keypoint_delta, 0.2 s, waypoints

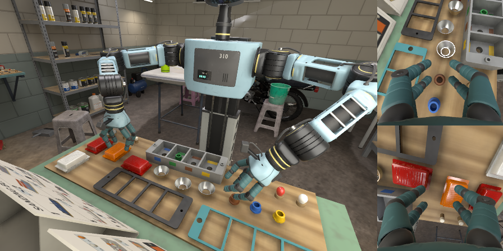R -241 378 557, 0 100 0, -98 0 22, 53, tips 19 -35 131, 19 34 131, -19 34 131, -19 -34 131. L 144 386 372, -60 79 14, 22 0 97, 33, tips 19 25 131, 19 -24 131, -19 -25 131, -19 25 131. Base. Camera 464, 2 47 89, 100 -4 0

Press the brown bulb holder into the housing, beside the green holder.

R500500500505500499496500501t500501500i500500500m500500500r500500500 L500526499498500495501499504i500500500m500499500r500500500
